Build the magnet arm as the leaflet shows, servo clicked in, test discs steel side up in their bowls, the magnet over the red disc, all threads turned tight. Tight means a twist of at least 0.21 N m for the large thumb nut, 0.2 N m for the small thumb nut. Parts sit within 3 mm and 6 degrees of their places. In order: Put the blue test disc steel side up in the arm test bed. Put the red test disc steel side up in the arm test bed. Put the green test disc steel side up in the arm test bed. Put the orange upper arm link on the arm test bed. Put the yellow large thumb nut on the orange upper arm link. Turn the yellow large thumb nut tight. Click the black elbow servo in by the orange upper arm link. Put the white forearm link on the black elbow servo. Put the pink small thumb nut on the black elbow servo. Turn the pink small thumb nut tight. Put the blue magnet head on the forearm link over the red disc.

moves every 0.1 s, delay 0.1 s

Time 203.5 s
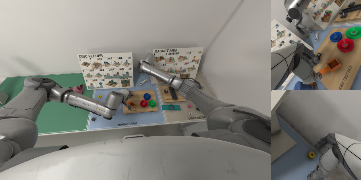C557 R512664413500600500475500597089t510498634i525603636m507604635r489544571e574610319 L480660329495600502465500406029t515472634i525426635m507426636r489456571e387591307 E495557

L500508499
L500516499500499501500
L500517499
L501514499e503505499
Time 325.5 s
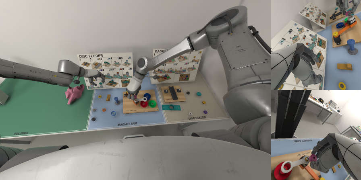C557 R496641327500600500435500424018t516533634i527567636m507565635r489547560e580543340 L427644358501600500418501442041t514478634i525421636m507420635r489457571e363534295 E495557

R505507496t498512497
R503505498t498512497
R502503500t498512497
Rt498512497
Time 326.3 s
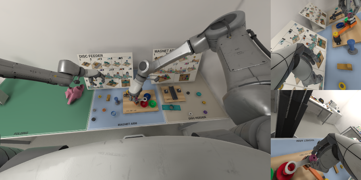C557 R498645326499600500435500424018t516532634i527567636m507565635r489547560e581545340 L427644358501600500418501442041t514478634i525421636m507420635r489457571e363534295 E495557

R502500498t498512496
R502500499t498512496
R502500500t498512497
R501501500t498512497
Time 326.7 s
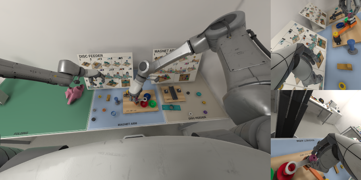C557 R498645325499600500435500424018t516532634i527567636m507565635r489547560e581545339 L427644358501600500418501442041t514478634i525421636m507420635r489457571e363534295 E495557

R500502499t498511497
R500502499t498511497
R501501499t498512497
Rt498513497i498491497
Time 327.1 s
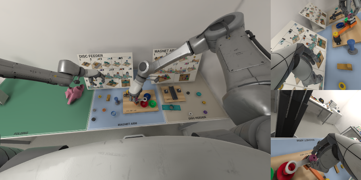C557 R498646325499600500435500424018t516532634i527567636m507565635r489547560e581546340 L427644358501600500418501442041t514478634i525421636m507420635r489457571e363534295 E495557

Rt499514496i498490497m499496498
Rt499516495m499495498
Rt499517495i498489497
R501500499500503500500t499517495i498489496m500495498
R501500499500521500500t499516495
R501501499500540500500t499516495
R501500499500549501500t499517495
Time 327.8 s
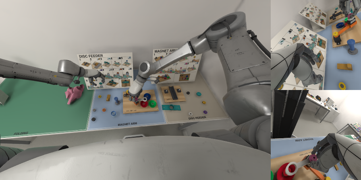C558 R498646325500600500425500433017t516533634i527567635m506564635r489547560e583545339 L427644358501600500418501442041t514478634i525421636m507420635r489457571e363534295 E495557

R501500498500550501500t499517495m500496499
R499500498500550501500t499517495
R498499498500550501500t499517495e473481505
R498499498500551501500t499518495i498491498m500497499e483502505
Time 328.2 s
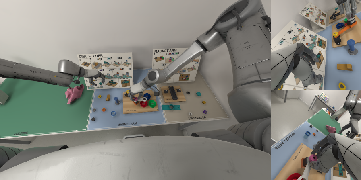C557 R498646326499600500400499502017t515531634i527566635m506563635r489547560e582534338 L427644358500600500418500442041t514478634i525421636m507420635r489457571e362534295 E495557

R499500498500551500500t499519494i498493498m500499499e500530504
R501500498501550499500t499520494i498494498
R501500498501550499500t499521494
R499500498501550500500t499520494i498492497e471537507
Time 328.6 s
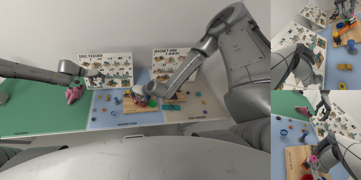C557 R498646326499600499429500571018t515531634i526565635m506564634r489547560e578542340 L427644358500600500418500442041t514478634i525421636m507420635r489457571e362534296 E495557

R498500498501550500500t499519495m500497499
R498500499501550499500t499518495e465537503
R498500499501550499500t499519494e466534501
R498500499501550499500t499519494e466528499
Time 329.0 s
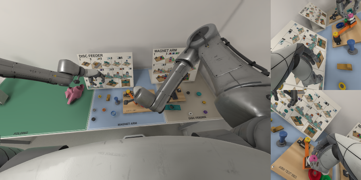C557 R499646326498600499498501600018t515531634i525565635m506564634r489547560e567557342 L427644358501600500418500442041t514478634i525421636m507420635r489457571e363534296 E495557

R498500499500547499500t499519494e473523498
R497499500500529499500t498519495
R498499500501510499500t498519495
R499500500501502500500t498518495
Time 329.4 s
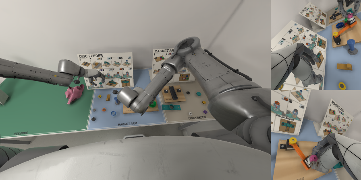C557 R499646325499600499556501583018t515532634i525566635m506565635r489547560e557567342 L427644358501600500418501442041t514478634i525421636m507420635r489457571e363534296 E495557

Rt498518494
Rt498514496i499493498m500496499
Rt499505499i500498500m500499500
Rt500499500i500501500m500501500
hold
Rt500499500m500501500
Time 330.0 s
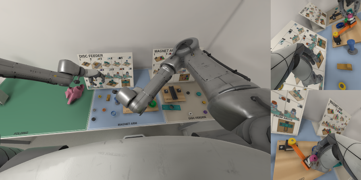C557 R499646325500600500558500582020t515531634i526567636m506566635r489547560e557568342 L427644358501600500418501442041t514478634i525421636m507420635r489457571e363534296 E495557

Ri500501500m500501500
Rt500497500i500503500m500503500
R500499499t499497500i500504500m500504500
hold
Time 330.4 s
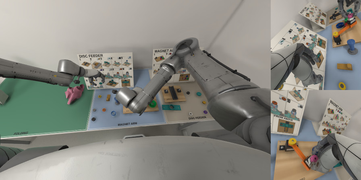C557 R498646325499600500558500582025t515528634i526569635m506569635r489547560e557568341 L427644358501600500418501442041t514478634i525421636m507420635r489457571e363534296 E495557

Rt500500499
Rt500501500i500501500m500501500r500498505
R502499499r500497507
R502498498500496500500t500501500r500497507
R502498498500478500500r500499506
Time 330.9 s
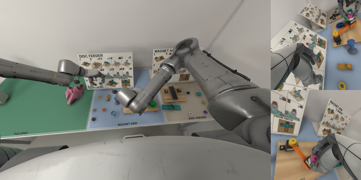C557 R498646325499600500558500582028t515528634i526572635m506572635r489545564e557568341 L427644358501600500418501442041t514478634i525421636m507420635r489457571e363534296 E495557

R502499499500459500500e515473503
R502500499500450500500r500500503
R502499498500447500500e539478498
R502499498500447501500
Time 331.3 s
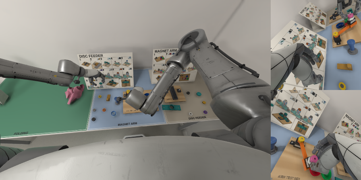C557 R498646326500600500510500600027t515528634i526572635m506572635r489544570e563559343 L427644358501600500418501442041t514478634i525421636m507420635r489457571e363534296 E495557

R502499499500447501500e543470494
R501499499500447501500
R501499498499447501500e533468490
R502499499499448501500
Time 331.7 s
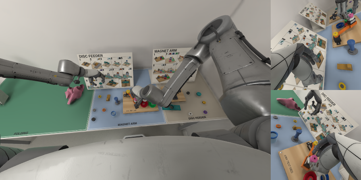C557 R498646325501600501435500576027t515528634i526572635m506572635r489544571e579547340 L427644358501600500418500442041t514478634i525421636m507420635r489457571e363534295 E495557

R502498499499448501500e517476493
R502499499499447500500
R502499500498447500500
R501499500498447500500
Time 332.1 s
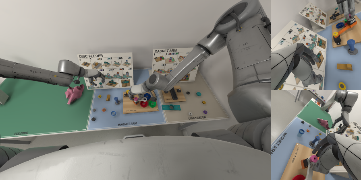C557 R498646325500600502400500507028t515528634i526572635m506572635r489544571e585537338 L427644358501600500418500442041t514478634i525421636m507420635r489457571e363534296 E495557

R501499500499448500500
R501499500499448499500e476513508
R500499500499448499500
R500499499499448499500
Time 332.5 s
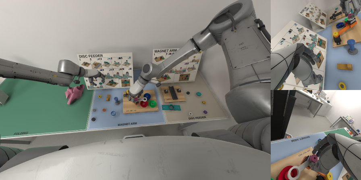C557 R498646325499600501425500433028t515528634i526572635m506572635r489544571e579539340 L427644358501600500418500442041t514478634i525421636m507420635r489457571e363534295 E495557

R500499499499451499500e452502508
R500499499500470499500
R500499499500489499500
hold
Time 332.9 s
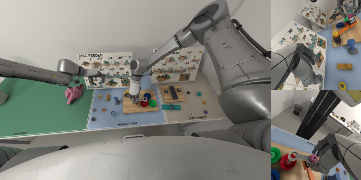C558 R499645325499600501481500402028t515528634i526572635m506572635r489544571e565539342 L427643358501600500418501442041t514478634i525421636m507420635r489457571e364533295 E495557

hold
hold
hold
hold
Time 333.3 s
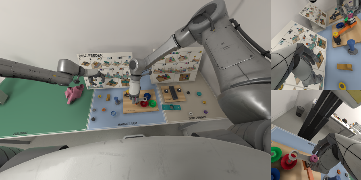C557 R498645325500600500483500401028t515528634i526572635m506572635r489544571e563539343 L427643358501600500418500442041t514478634i525421636m507420635r489457571e363533295 E495557

R502500499
hold
hold
hold
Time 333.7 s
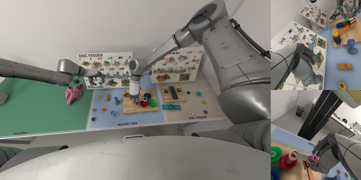C557 R499645325500600500483500401028t515528634i526572635m506572635r489544571e563539343 L427643358501600500418501442041t514478634i525421636m507420635r489457571e363533295 E495557

hold
Rt500503500i500497500m501497500
Rt501504500i500495500m501495500
Rt501504500
Rt501504500i500495500m500495500
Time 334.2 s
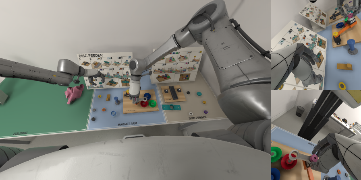C557 R499645325500600500483500401022t515531634i526569635m507569636r489544571e563539343 L427643358501600500418501442041t514478634i525421636m507420635r489457571e363533295 E495557

R501499499t499500500i500499500m500499500
Rt500506498i499497499m499496498r500500499
Rt501513496i499494498m499494497r500500497
Rt502517495i499492497m499492496
R501499499500512500500t501516495r500500497
R501499498500533500500t500510498i499494499m500494498r500500497
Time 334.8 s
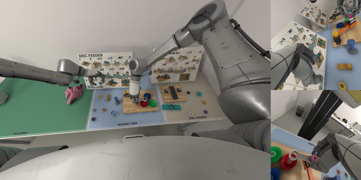C557 R499645325500600500483500401018t516533634i526567635m506567635r489544569e563539343 L427643358501600500418500442041t514478634i525421636m507420635r489457571e363533295 E495557

R502499498500547501500t500510497r500500497
R502499499500552501500t500512497i499494498r500500497
R501499499500553501500t501514496m500494498r500501497
R501499499500552501500t501515496i498493497m500492497r500501497
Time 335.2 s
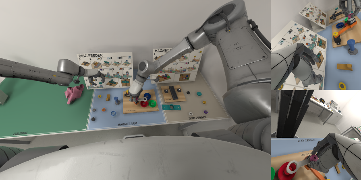C557 R498645325500600500428500430018t516533634i526566636m507567635r489544565e578539340 L427643358501600500418500442041t514478634i525421636m507420635r489457571e363533295 E495557

R501499499500552501500t501516495i498492498r500501497
R501499499501552501500t501516495
R501499499501552501500t501516495r500501498
R500499499501553501500t501516495
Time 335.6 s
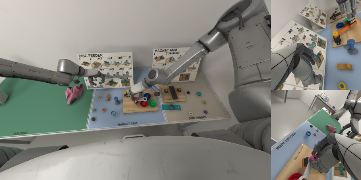C557 R498645325500600500400500502018t516533634i526566635m507567635r489545562e585535337 L427643358501600500418500442041t514478634i525421636m507420635r489457571e363533295 E495557

R500499499501552500500t501516495r500502499e493529505
R501499499501552499500t501516495
R501499499501552499500t501517495e475536508
R501499499501552500500t501516495e465536507
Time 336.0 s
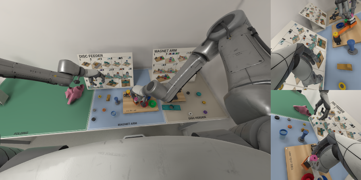C557 R498646325499600499432500573018t516533634i526566636m507566635r489547560e582547339 L427644358501600500418501442041t514478634i525421636m507420635r489457571e363534296 E495557

R501499499501552499500t501516495
R501499499501552499500t501516495e463537502
R501499499501552499500t500516495e463529501
R501499499501552499500t500517495m500493497e466530497
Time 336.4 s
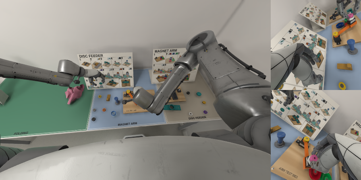C557 R499646325498600499505501600018t516532634i526566636m507566635r489547560e569563341 L427644358501600500418501442041t514478634i525421636m507420635r489457571e363534296 E495557

R501499498501541498500t501517495
R501499498501519498500t501517495
R501499499500505499500t500517495
Rt500514496i499494498m499495498
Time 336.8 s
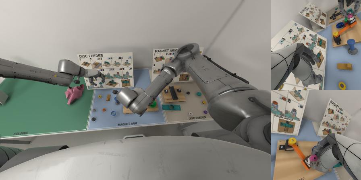C557 R499646325500600500557500582018t516532634i526566636m507566635r489547560e560573340 L427644358501600500418501442041t514478634i525421636m507420635r489457571e364534295 E495557

Rt500516495i498493497m499494497
Rt500508498i499496499m500497499
Rt500499500i500499500m501500500
Ri500501500
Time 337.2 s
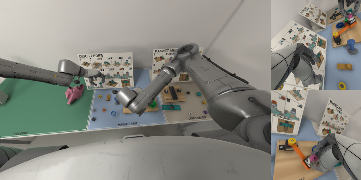C557 R499646325500600500558500581018t516532634i526566635m507567635r489547560e559573340 L427644358501600500418501442041t514478634i525421636m507420635r489457571e363534295 E495557

Rm500501500
Rt500500499i500501500
Rt500499500i500501500m500502500
Rt500497500i500503500m500503500
R501499499i500503500
Ri500503500m500503500r500499502
Rt500501500i500502500r500498506
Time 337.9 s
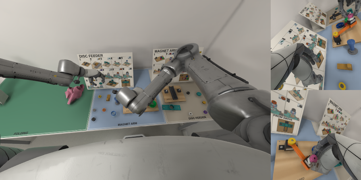C557 R499646325500600500558500581027t515528634i526571636m507571636r489547560e559573340 L427644358501600500418501442041t514478634i525421636m507420635r489457571e363534296 E495557

R501499499501488500500r500497507
R501499499501467500500r500498507e511475505
R501500499500453500500r500499505
R502499499499448500500e529461503
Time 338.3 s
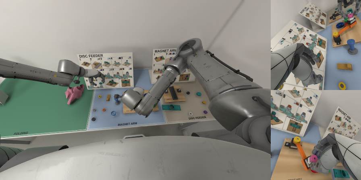C557 R499646325500600501529499596027t515529634i526572636m507572636r489544568e561568341 L427644358501600500418501442041t514478634i525421636m507420635r489457571e363534295 E495557

R502499498499447501500r500500502e535460500
R502499498500447501500e539463496
R502499499500447501500e539463493
R502499499499447501500m499500500
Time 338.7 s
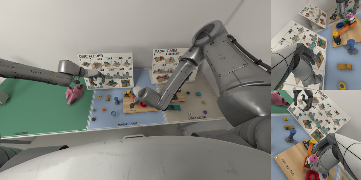C557 R498647325501600501452499588027t515529634i526572636m507572636r489544571e573553341 L427644358501600500418500442041t514478634i525421636m507420635r489457571e363535296 E495557

R502499499499448501500e531470490
R502499499499448501500
R502499499499447500500
R501499499499447500500
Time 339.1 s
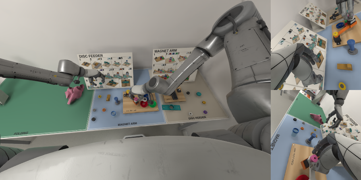C557 R498646325500600502404500527027t515529634i526572636m506572636r489544571e584539338 L427644358501600500418500442041t514478634i525421636m507420635r489457571e363534296 E495557

R501499499498448500500
R502499500498448499500
R501499500499448499500
R500499500499448500500e471511509
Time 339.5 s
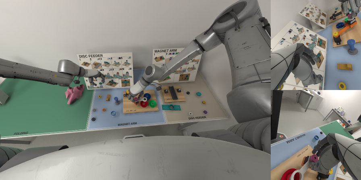C557 R499646325500600501414501450027t515529634i526572636m506572636r489544571e583537338 L427644358501600500418500442041t514478634i525421636m507420635r489457571e363534295 E495557

R500499499499447499500
R500500499499447499500
R500499499499460499500
R500499499500481499500
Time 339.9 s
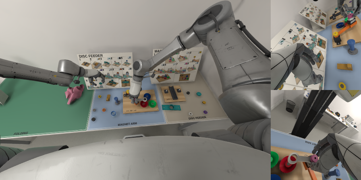C558 R499646325499600500474500404027t515529634i526572636m506572636r489544571e568540342 L427644358501600500418500442041t514478634i525421636m507420635r489457571e363534295 E495557

R501499499500495499500
hold
hold
R500499499
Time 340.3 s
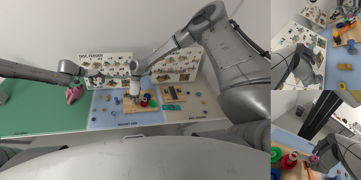C557 R499646325500600500483500401027t515529634i526572636m506572636r489544571e563540343 L427644358501600500418500442041t514478634i525421636m507420635r489457571e363534295 E495557

Ri500498500m500498500
Rt501504501i500494500m500494500
hold
Rt501504500i500494500m500494500
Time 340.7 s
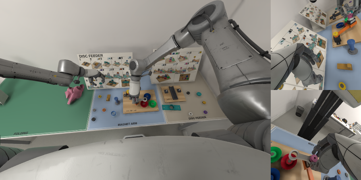C557 R499646325500600500483500402022t515531634i526569636m506569636r489544571e563540343 L427644358501600500418501442041t514478634i525421636m507420635r489457571e363534295 E495557

Rt500502499i500498499m500499499
Rt501508498i499496499m500496498r500500499
Rt501515496i498494498m500493497r500500497
Rt502519494i498491497m500491496
R501499499500504500500t502518495r500500497
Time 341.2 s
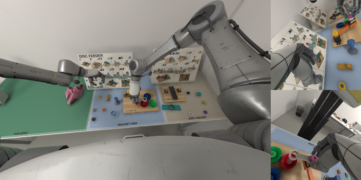C557 R499646325500600500483500402018t516533634i526567636m507567635r489544569e563540343 L427644358501600500418501442041t514478634i525421636m507420635r489457571e363534295 E495557

R501499499500522500500t501517495i499490497m500491496r500500497
R501499498500541500500t501517495r500500497
R502499498501550501500t501517495i498491497r500500497
R502499499501552501500t501518495r500501497
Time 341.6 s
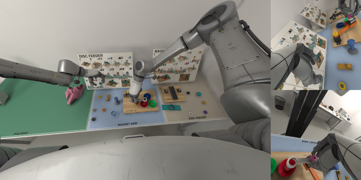C558 R499646325501600500444501417017t516533634i526566635m507567635r489544565e571540341 L427644358501600500418501442041t514478634i525421636m507420635r489457571e363534295 E495557

R501499499500553501500t501518495r500501497
R501499499500553501500t501518495r500501497
R501499499500552501500t501518495r500501498
R501499499500552501500t501518494r500501498
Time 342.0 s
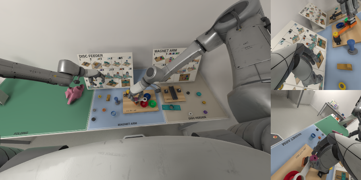C557 R498646325501600500402501483017t516533634i526566635m507567635r489545562e584537338 L427644358501600500418501442041t514478634i525421636m507420635r489457571e363534295 E495557

R501499499501552501500t501518494r500501499
R501499499501553501500t501518494r500501499
R501499499501553500500t501518494e484526507
R501499499501552499500t501518495m499492497e474529509
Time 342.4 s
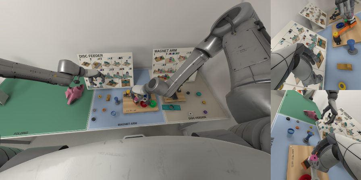C557 R499646325499600499419500559017t516533634i526566635m507567635r489546560e584540339 L427644358501600500418500442041t514478634i525421636m507420635r489457571e363534296 E495557

R500499499502552499500t501518495e466533509
R501499499502552499500t501518495e463535507
R501499499501552499500t501518494e463537503
R501499499501552499500t501518494e466537500
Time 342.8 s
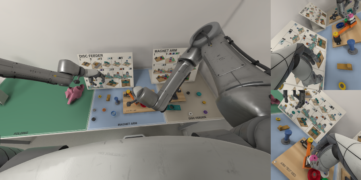C557 R499646325499600499485501599017t516533634i526566635m506566635r489546560e572554342 L427644358501600500418501442041t514478634i525421636m507420635r489457571e363534296 E495557

R501499499501552499500t501518494e470537497
R501499499501549499500t501518494
R501499499501530499500t501518494
R501499499501511499500t501518494
